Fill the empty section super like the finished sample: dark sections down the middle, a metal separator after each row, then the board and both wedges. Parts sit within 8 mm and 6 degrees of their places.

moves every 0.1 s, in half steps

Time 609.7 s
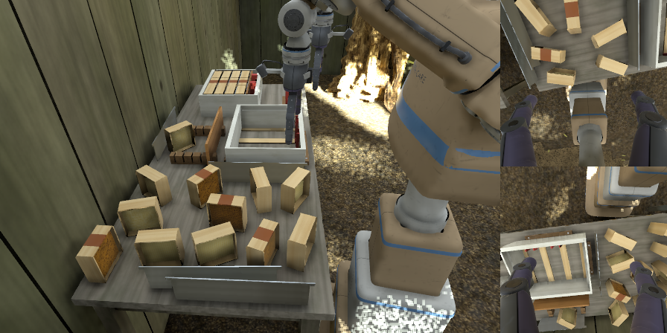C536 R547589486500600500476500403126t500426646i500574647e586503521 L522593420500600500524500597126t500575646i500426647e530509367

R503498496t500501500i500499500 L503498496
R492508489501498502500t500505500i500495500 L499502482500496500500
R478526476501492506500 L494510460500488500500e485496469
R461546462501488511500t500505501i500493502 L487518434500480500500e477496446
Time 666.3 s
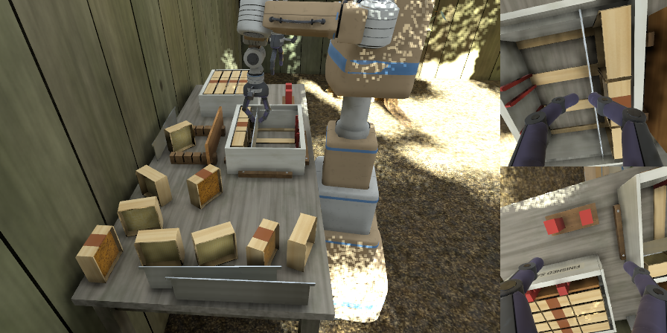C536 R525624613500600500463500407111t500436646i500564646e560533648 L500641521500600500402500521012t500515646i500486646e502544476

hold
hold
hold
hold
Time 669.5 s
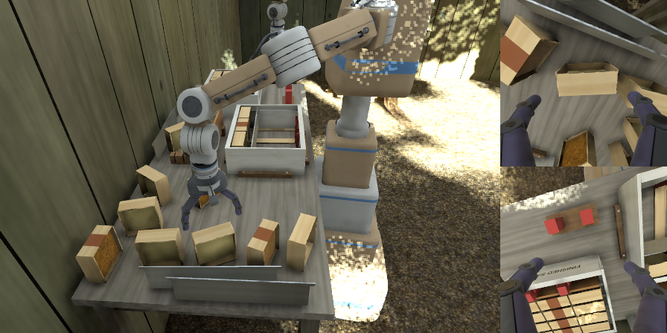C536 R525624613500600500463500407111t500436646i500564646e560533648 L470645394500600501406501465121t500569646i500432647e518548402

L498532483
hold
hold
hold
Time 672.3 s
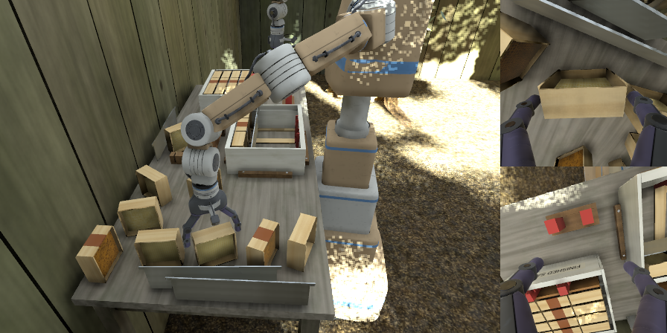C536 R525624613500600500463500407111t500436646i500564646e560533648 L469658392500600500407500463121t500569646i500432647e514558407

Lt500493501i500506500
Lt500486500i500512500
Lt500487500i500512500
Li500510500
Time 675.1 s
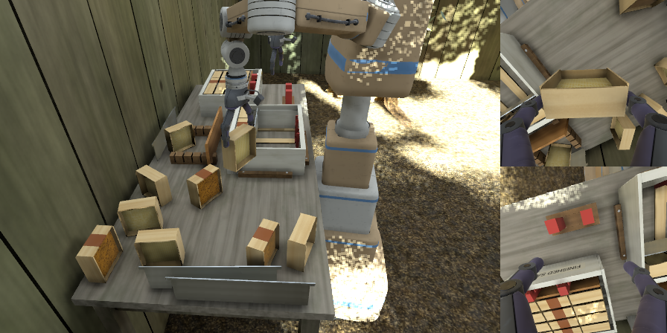C536 R525624613500600500463500407111t500436646i500564646e560533648 L487620459498600495447495415103t500561646i500442647e510529416

L533498607500470500500e462482589
L532498605500470500500e467490593
L532498605500470500500e472500595
L533496607501470502500e481494604
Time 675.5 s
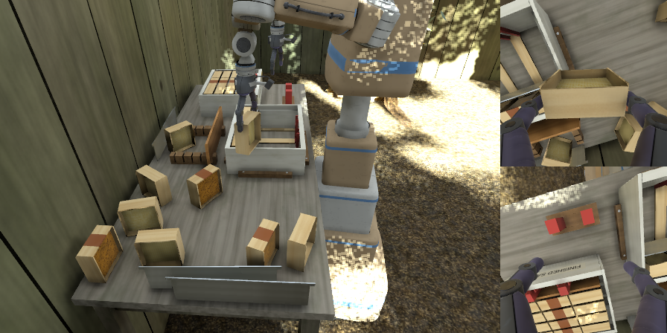C536 R525624613500600500463500407111t500436646i500564646e560533648 L493620482499600494466494406103t500561646i500442647e502527436

L533496607501470502500e490488608
L531496604500470500500e497494607
L530498600500472500500e502506599
L526498581501478502500
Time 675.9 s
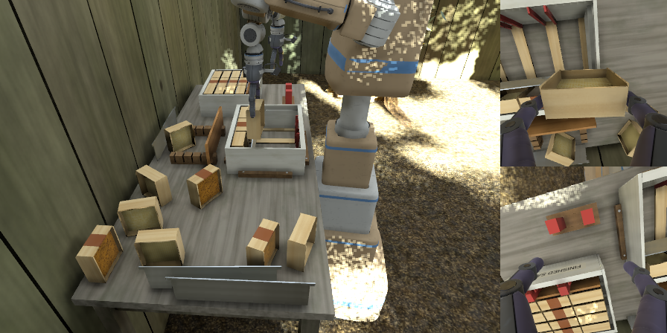C536 R525624614500600500463500407111t500436646i500564646e560533648 L499620504499600493487493401103t500561646i500442647e501525459

L519498556501484502500
L510498526
L503498505
L501498497502500499500
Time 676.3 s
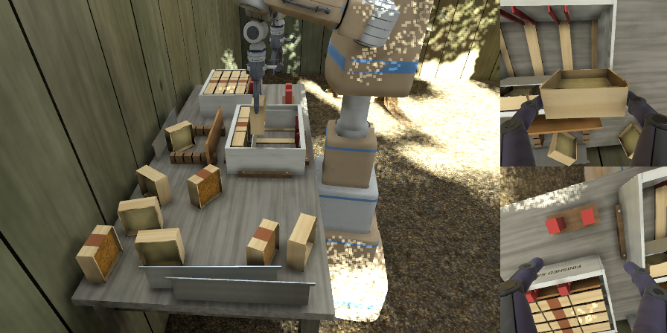C536 R525624614500600500463500407111t500436646i500564646e559533648 L501620510499600493492493401103t500561646i500442647e502526467

hold
hold
hold
hold
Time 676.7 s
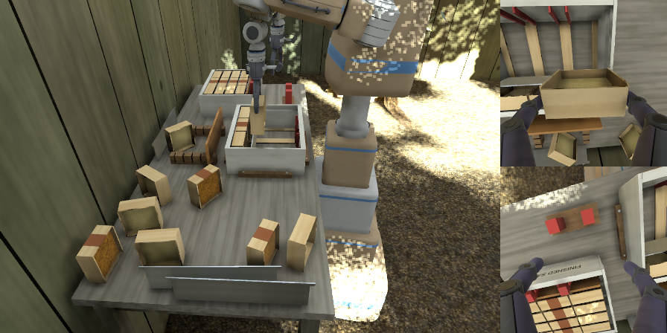C536 R525624614500600500463500407111t500436646i500564646e560533648 L501620510500600493492493401103t500561646i500442647e502527466

hold
L505508493
L509520491503500501500
L510524490
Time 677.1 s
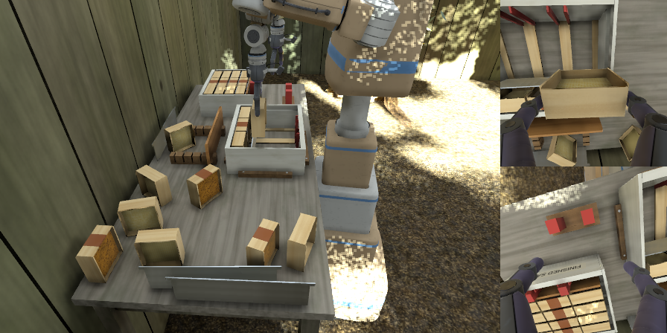C536 R525624614500600500463500407111t500436646i500564646e560533648 L502623509500600494492494400103t500561646i500442647e502528466

L509524491
L506534494
L504548498
L502566499
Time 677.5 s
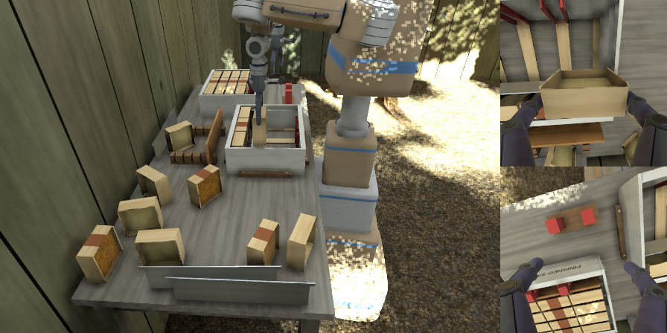C536 R525624614500600500463500407111t500436646i500564646e560533648 L502631509500600494492494400103t500561646i500442647e501534466

L502582499e499558519
L503590496e499560519
L501582497
L487562498
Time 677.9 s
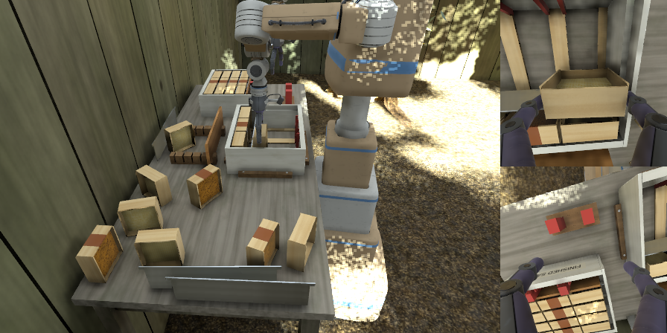C536 R525624614500600500463500407111t500436646i500564646e560533648 L502651509500600494492494400103t500561646i500442647e501547470

L472540499
L467520502
L469510501t500489501i500517501
L483502498t500496501i500506501
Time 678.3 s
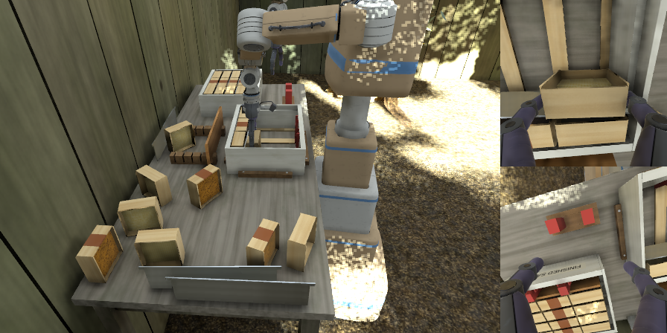C536 R525624614500600500463500407111t500436646i500564646e560533648 L495656509500600494492494400103t500562646i500442647e501552472

L496498497t500501500i500499500
Lt500503500i500497500
Lt500503500i500496500
hold
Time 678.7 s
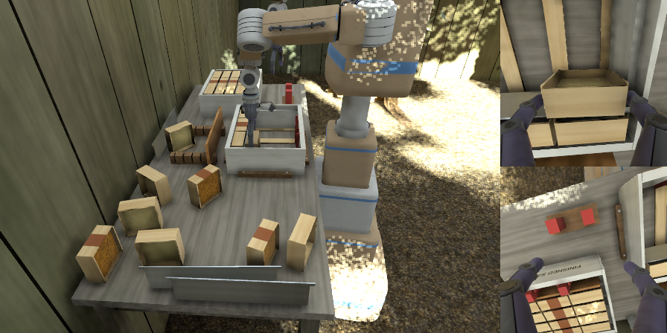C536 R525624614500600500463500407111t500436646i500564646e560533648 L495656509500600494492494400109t500565646i500439647e501552471

hold
hold
Lt500499500
L502492499491498500500
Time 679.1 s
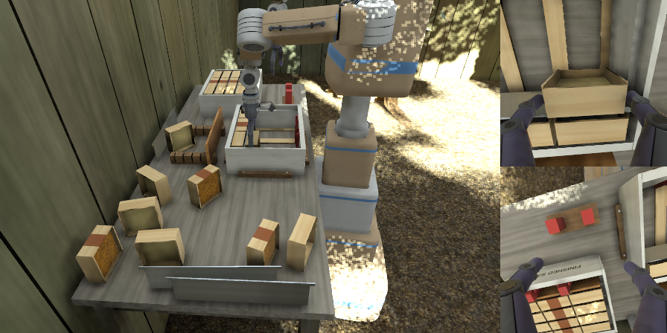C536 R525624614500600500463500407111t500436646i500564646e560533648 L495656509500600494492494401111t500565646i500437647e501552471

L503488501483498502500i500499500
L504486503480500502500
L504486498480500502500
L501490486488500502500
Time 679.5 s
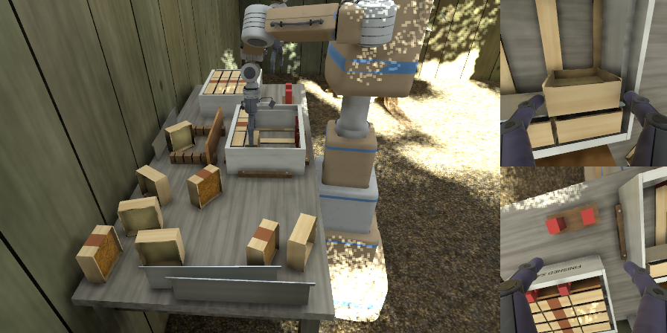C536 R525624614500600500463500407111t500436646i500564646e560533648 L495653510499598480493480402112t500565646i500436647e505551481

L501496472
L499498473
L500498484
L503498501
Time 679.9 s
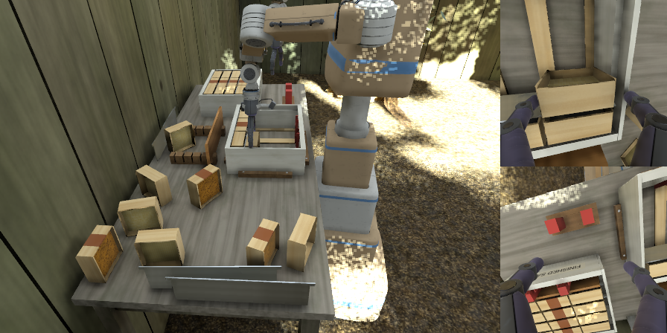C536 R525624613500600500463500407111t500436646i500564646e560533648 L495653506498598480493480402115t500565646i500433646e504551479

L504492511i500504501
L504472507511500499500i500505501
L502450499521500497500i500502500
L501444493526500497500e476452427
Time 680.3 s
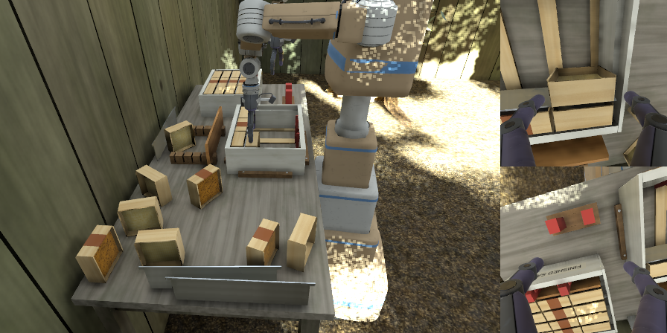C536 R525624614500600500463500407111t500436646i500564646e560533648 L495646508499599489493489401111t500565646i500437647e502547474

L501448493524500498500i500499500
L503468496515500499500
hold
hold
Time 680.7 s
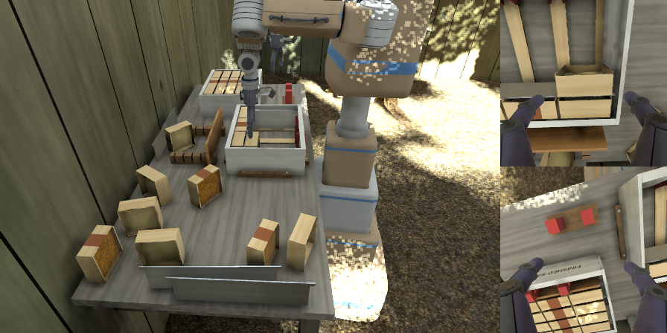C536 R525624614500600500463500407111t500436646i500564646e560533648 L495641508499600498493498400112t500564646i500436647e499541464

hold
hold
hold
L502498495
L502498492
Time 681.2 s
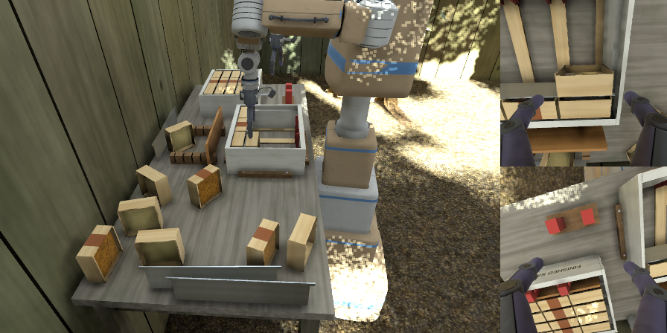C536 R525624614500600500463500407111t500436646i500564646e560533648 L495641507500600498493498400112t500564646i500436647e499541464

hold
hold
hold
B500500498
L503498496 B499501491
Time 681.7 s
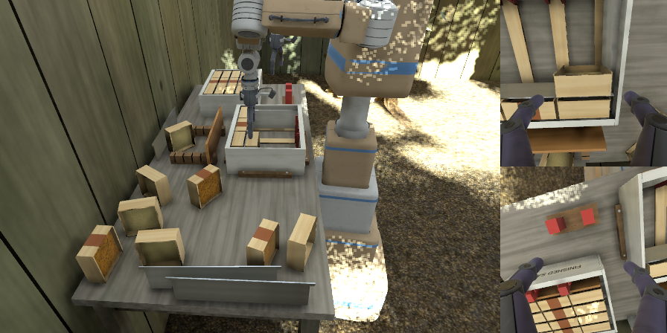C536 R525624614500600500463500407111t500436646i500564646e560533648 L495641507500600498493498400112t500564646i500436647e499541464

B498502481
B496503468
B495504457
B494505447
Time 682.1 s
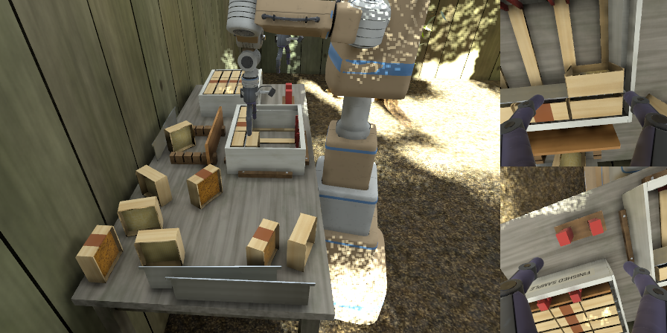C536 R535624618500600500455500411111t500436646i500564646e573533649 L495642514500600498484498401112t500564646i500436647e496541470

B494506439
B493506433
B492507426
B491508424
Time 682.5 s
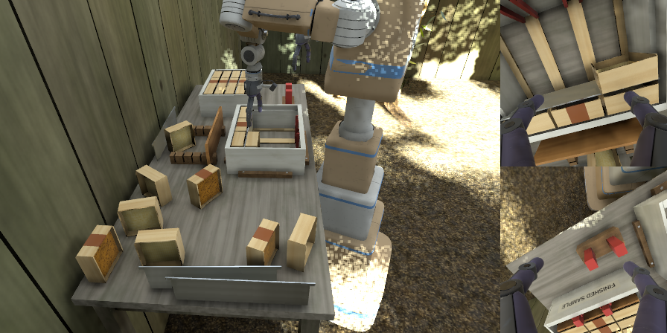C536 R558624624500600500438500421111t500436646i500564646e601533646 L498642530499600498465498406112t500564646i500436647e490541487

B491508421
B492507422
B492507425
B492507426
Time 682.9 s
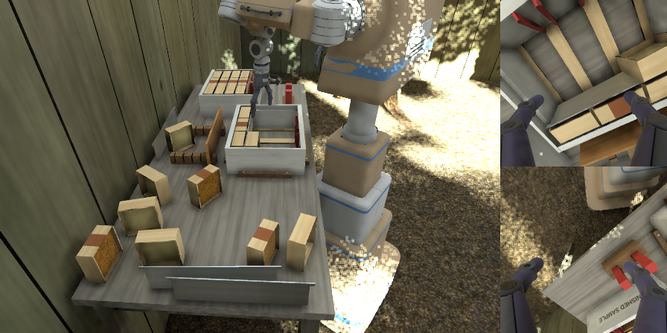C536 R585624624500600500422500438111t500436646i500564646e633533636 L506641547499600499444498417112t500564646i500436647e488541507

B493507433
B494506440
B494505449
B495504459
